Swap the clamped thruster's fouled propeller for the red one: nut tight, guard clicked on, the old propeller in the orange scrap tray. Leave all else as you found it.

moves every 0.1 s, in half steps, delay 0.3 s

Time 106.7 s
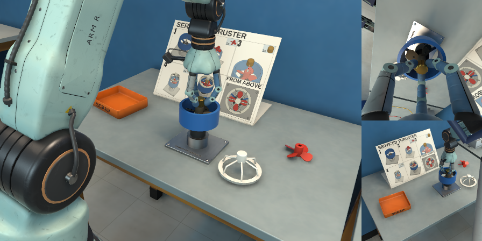C531 R514594434500600500545500589019t500483646i515509647m485508646e478486369

R500496500500394498500
R500496500500392498500
R500496500500394500500
R500496500500396500500
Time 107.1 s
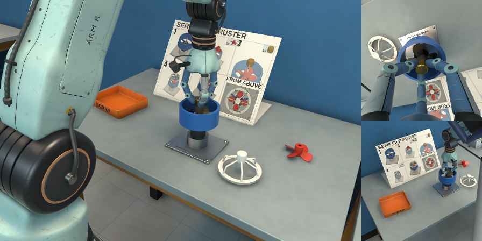C531 R514594434499600500467500594019t500482646i515509646m484508646e478486369

R500496500500396498500
R500496500500394498500
R498496500500396500500
R498496500500396500500
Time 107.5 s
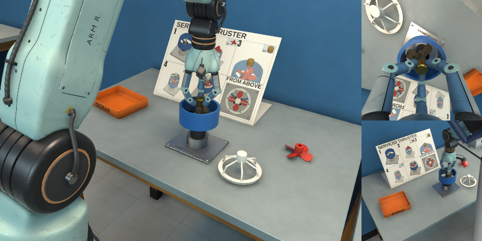C531 R514594434499600500409499541019t500482646i515509646m484508646e478486369

R500496500500396498500
R500496500500404498500
R498496500500422500500t500512495i485490491m517492490
R498496500500456500500
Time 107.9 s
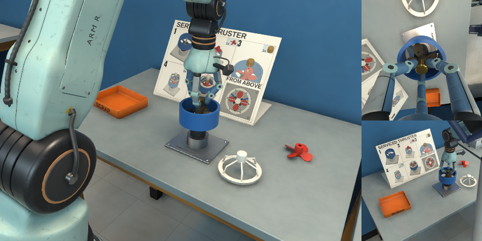C531 R514594434499600500407499463019t500482646i515509646m484508646e478486369

R500496500500484500500
hold
hold
R498498500t500509496i488493494m513493494
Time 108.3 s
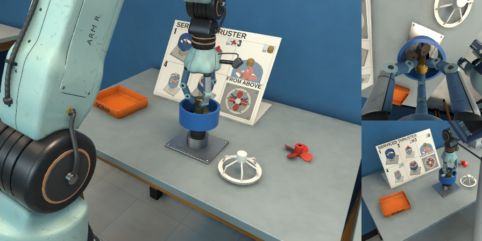C531 R514594434500600500434500425019t500482646i516508646m485508646e478486369

R498500500500506500500t500503499i496497498m504498498
R500500500500534500500t500499500i501500500m499501500
R500500500500566500500t500497500i502501500m497502500
R500500498500588500500t500495500i503503500m495502500
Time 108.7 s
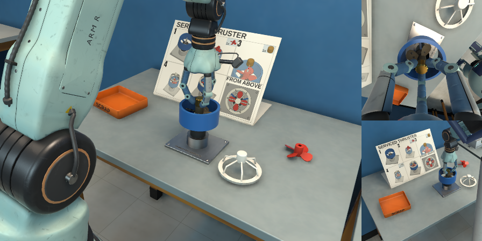C531 R514594434500600500430500428021t500481647i517509647m485509646e478486369

R500500498500600500500t500495500i504504500m495502500
R500500500500604500500t500497500i503503500
R500500500500606502500
R500502500502604502500
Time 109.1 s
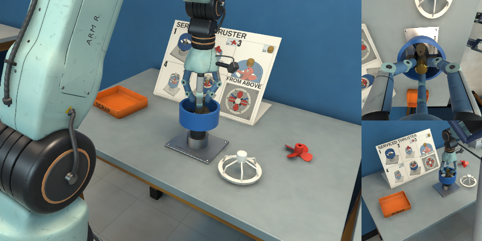C531 R514594434500600500401500489031t500476647i521512647m480512647e478486369

R500502500502604500500
R500500500500604500500
R500498500500606502500
R500500500500606502500
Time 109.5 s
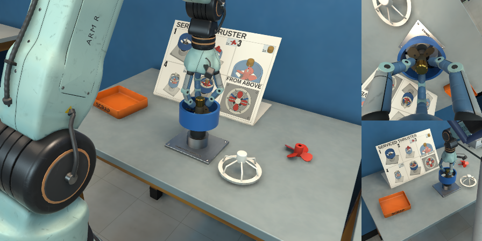C531 R514594434500600500416500555033t500476647i521512647m479512647e478486369

R500500500500606500500
R500500500500606500500
R500500500502606500500
R500500500502606502500
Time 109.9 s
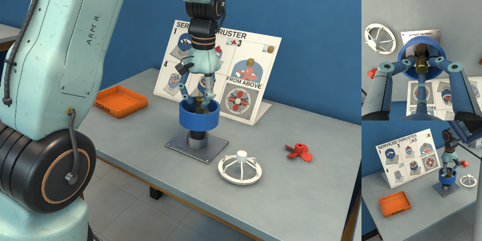C531 R514594434500600500482500598033t500476647i521512647m479512647e478486369

R500500500500604502500
R500500500500604500500
R500500500500604500500
R500500500502606502500
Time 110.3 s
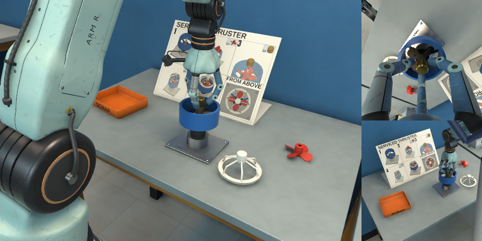C531 R514594434500600500559500581033t500476647i521512647m479512647e478486369

R500500500502606500500
R500500500500606500500
R500500500500606502500
R500500500502604500500
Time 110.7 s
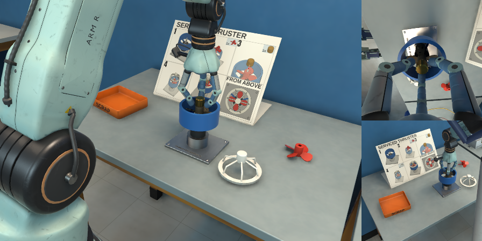C531 R514594434500600500600500503033t500476647i521512647m479512647e478486369

R500500500500606500500
R498500500500604500500
R500500500502604500500
R500500500502604500500
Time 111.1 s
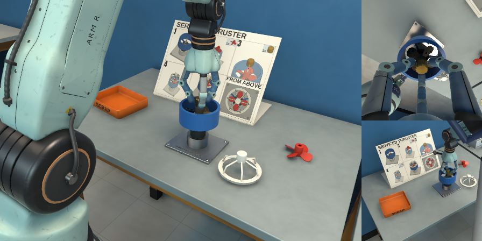C531 R514594434500600500578500438033t500476647i521512647m479512647e478486369

R500500500500604502500
R500500500500596502500
R500500500500578500500
R500500500500546500500
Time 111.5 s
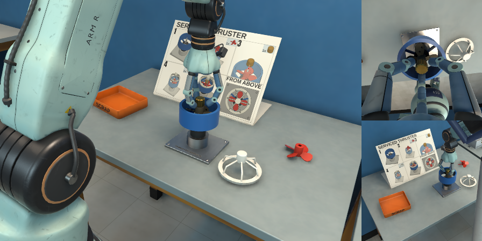C531 R514594434500600500510500401033t500476647i521512647m479512647e478486369

R500500500500516500500
hold
hold
Rt500505500i495497500m504497500
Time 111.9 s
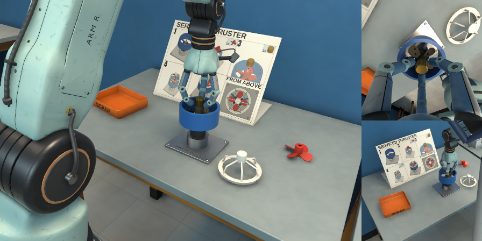C531 R514594434500600500472500404033t500476647i521512647m479512647e478486369

hold
Rt500505500i495497500m504497500
Rt500505500i495497500m505498500
Rt500500499i495497500m505498500
Rt500502499i498498499m502499499
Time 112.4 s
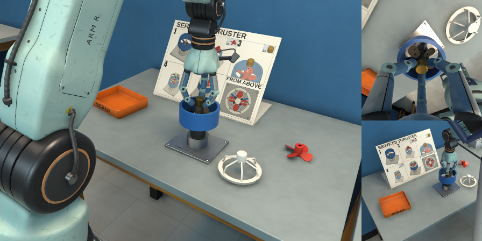C531 R514594434500600500473500404023t500480647i517510647m482510647e478486369

Rt500507497i492495495m507496496
Rt500512495i486492491m513493492
R500500500500494500500t500514494i483490490m516491491
R500498500500466500500
R500498500500436500500
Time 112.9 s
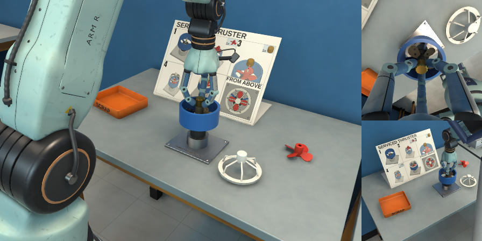C531 R514594434500600500473500404020t500482646i515509647m484509646e478486369

R500498500500414500500
R500498500500400498500
R498498500500394498500
R498498500500394500500
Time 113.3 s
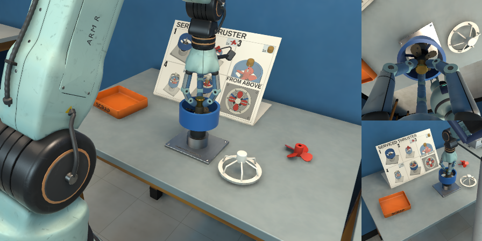C531 R514594434500600500525500403019t500482646i514509646m484509646e478486369

R500498500498396500500
R500498500498396500500
R498498500500396500500
R498498500500394500500i485488490
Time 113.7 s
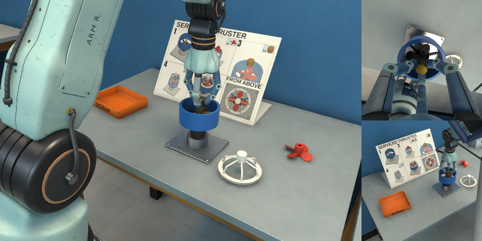C531 R514594434500600500582500443019t500482646i514510647m484509646e478486369

R498498498500394498500
R498498498500394498500
R498496500498396500500
R500496500498394500500
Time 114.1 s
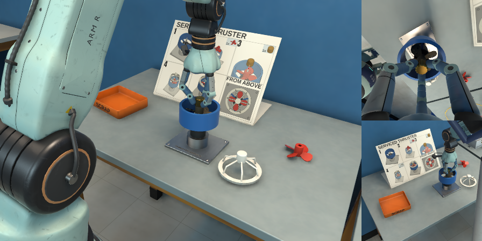C531 R514594434500600500598500520019t500483646i514510647m484509646e478486369

R500498498500394500500
R498496498500396500500
R498496498500396498500
R500496498500392498500
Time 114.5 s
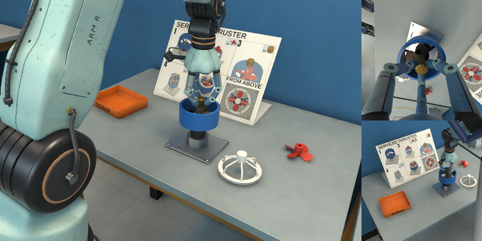C531 R514594434500600500546500589019t500483646i514510646m484509646e478486369

R500496498498394500500i486487491m516490491
R500496500498394500500
R500496498500396498500
R500496498500396498500
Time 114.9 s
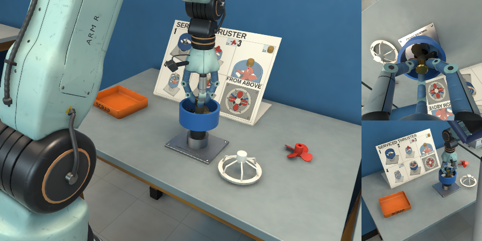C531 R514594434500600500466500594019t500483646i514510646m484509646e478486369

R500496498498394500500
R500496498498394500500
R500496498500394498500
R500496498500394498500
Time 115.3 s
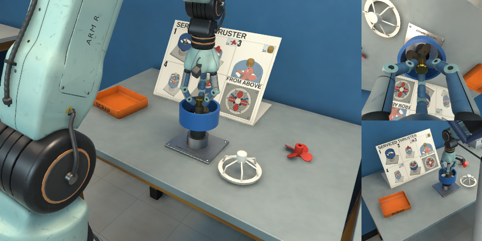C531 R514594434500600500414500551019t500482646i514509646m484509646e478486369

R500496500500394500500
R500496500500398500500
R500496500500406500500
R500496500500420498500
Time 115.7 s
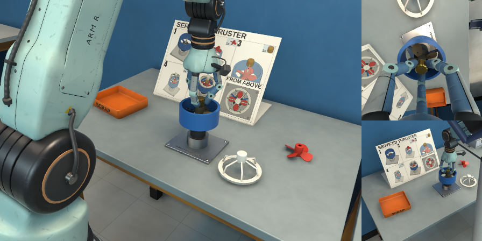C531 R514594434500600500407500463019t500482646i514509647m484508646e478486369

R500496500500452498500
hold
hold
hold
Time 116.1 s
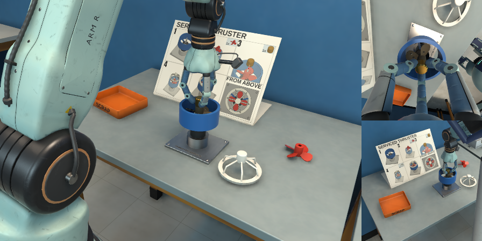C531 R514594434500600500434500425019t500482647i515509647m484508646e478486368

R500498500t500507497i493493496m508495496
R500500500500506500500t500501500i499500500m500499500
R500500500500534500500t500498500i502501500m498501500
R500500500500564502500t500496500i503502500m497502500
R500500500500586502500t500494499i505503499m495503499
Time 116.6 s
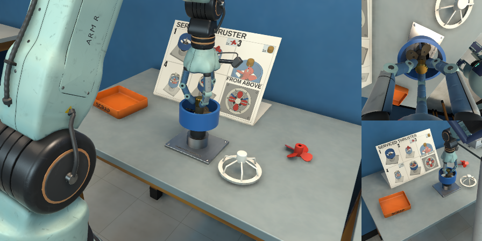C531 R514594434500600500433500426021t500481647i515509647m484509647e478486369

R500500500500600500500i505503500m496502500
R500500500500604500500t500498500i503501500
R500500500502604500500
R500500500502604500500
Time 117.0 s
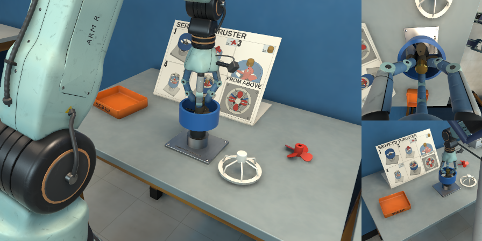C531 R514594434500600500401500489033t500475646i521512647m479512646e478486369

R500500500500606502500
R500500500500606502500
R500502500500606500500
R500500500502604500500
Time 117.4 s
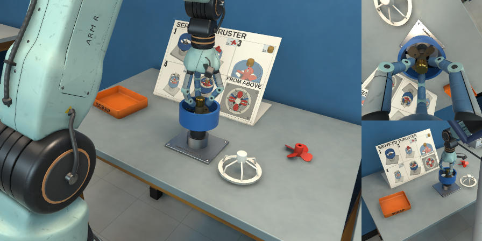C531 R514593434500600500417500555033t500475647i521512647m479512647e478486369

R500500500502606502500
R500500498500606502500
R500500500500606502500
R500500500502602500500
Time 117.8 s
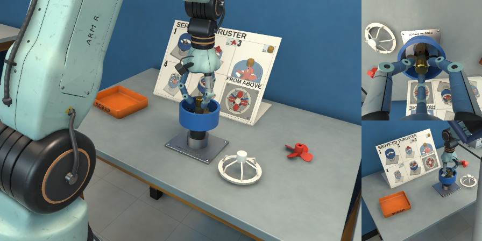C531 R514594434500600500482500598033t500475647i521512647m479512647e478486369

R500500500500604500500
R500500500500606502500
R500500500502604500500
R500500500502606500500
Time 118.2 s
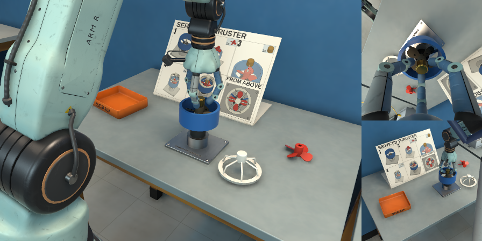C531 R514594434500600500566500575033t500475647i521512647m479512647e478486369

R500500500500604502500
R500500500500604502500
R500500500500604500500
R500500500502606500500
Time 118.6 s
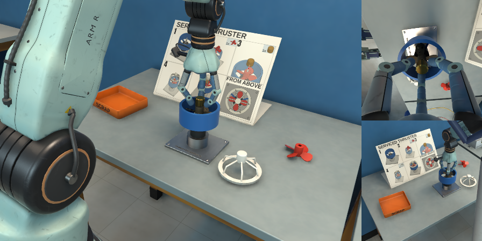C531 R514594434500600500599500514033t500475647i521512647m479512647e478486369

R500500500502604500500
R500500500500604500500
R500500500500606500500
R500500500502606500500
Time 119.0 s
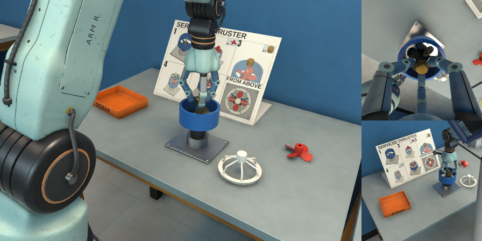C531 R514594434500600500573500432033t500475647i521512647m479512647e478486369

R500500500502604502500
R500500500500594502500
R500500500500578500500
R498500500500546500500
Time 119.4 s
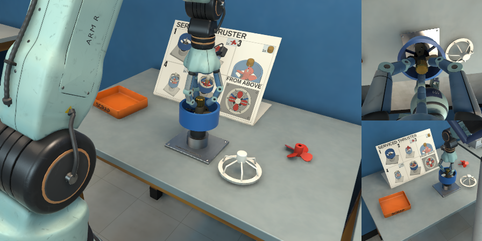C531 R514594434500600500511500401033t500475647i521512647m479512647e478486369

hold
R500500500500502500500
hold
Rt500505500i495497500m504498500
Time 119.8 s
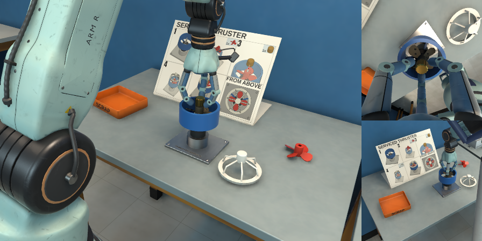C531 R514594434500600500474500403033t500475647i521512647m479512647e478486369

hold
Rt500505500i495497500m505498500
Rt500505500i495497500m505498500
Rt500500499i499500500m504498500
Rt500499499m502499500
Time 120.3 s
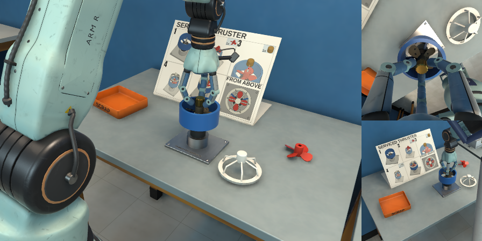C531 R514594434500600500474500404025t500479647i517510647m482510647e478486369

Rt500507497i492495496m506496497
Rt500512496i486492493m511494494
R500500500500494500500i486492493m511494494
R500500500500466500500
R500498500500436500500
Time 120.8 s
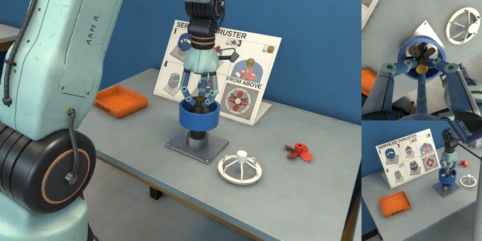C531 R514594434500600500474500403020t500481646i516509647m485509646e478486369

R500498500500414498500i488491493
R500498500500400498500t500510496i487490493m513495494
R500498500498394500500t500511495i486489491m515494492
R500498500498394500500t500512494i484488490m516493491
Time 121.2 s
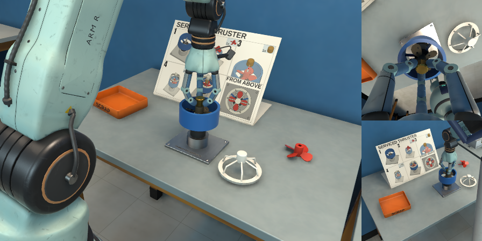C531 R514594434500600500517500401020t500482646i515510647m484508646e478486368

R500498500500394500500t500513494i483487490m517492491
R500498500500394498500
R500498500500396498500
R500498500500396500500
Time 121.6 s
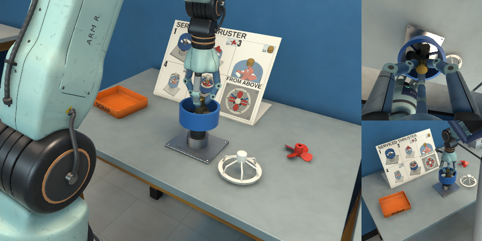C531 R514594434500600500583500444019t500482646i515510647m485508646e478486369

R500498500498396500500
R500498500498396498500
R498498500500394500500m517493491
R498498500500394500500
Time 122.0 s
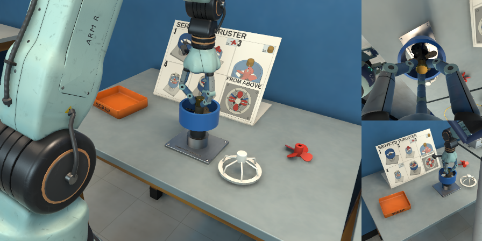C531 R514594434500600500596500529019t500482646i515510647m485508646e478486369

R500498500498396498500
R498498500498394498500i484486489m518493490
R498498500500394500500
R498498500500394500500
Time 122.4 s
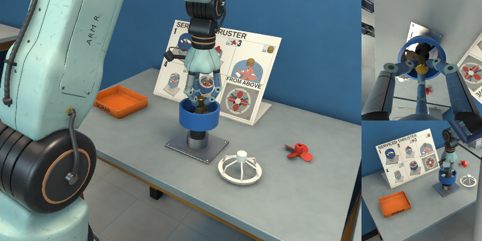C531 R514594434500600500545500589019t500482646i515510647m485508646e478486368

R498496500498396500500
R498496500498396498500
R498498500500394498500
R498496498500392500500m518494490
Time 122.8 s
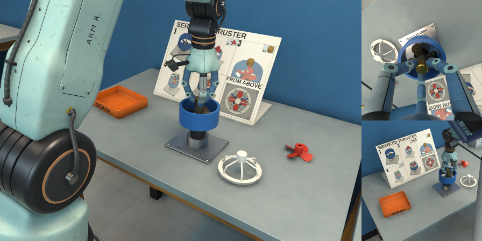C531 R514593434500600500467500594019t500482646i515509647m485508646e478486369

R498496498498394500500
R498496498498396500500
R498496498500396500500
R498496498500394500500
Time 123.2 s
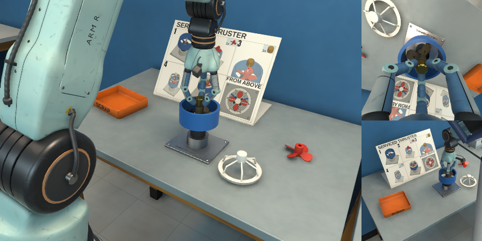C531 R514593434500600500413500550019t500482646i515509647m485508646e478486369

R498496498500396498500
R500496498500398498500i485486489m518495490
R500496498500406500500
R500496498500422500500
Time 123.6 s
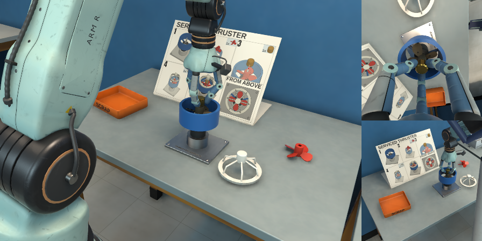C531 R514593434500600500407500463019t500482646i515509647m485508646e478486369

R500496498500454500500
hold
hold
R500498498t500510496i487490493m513495494
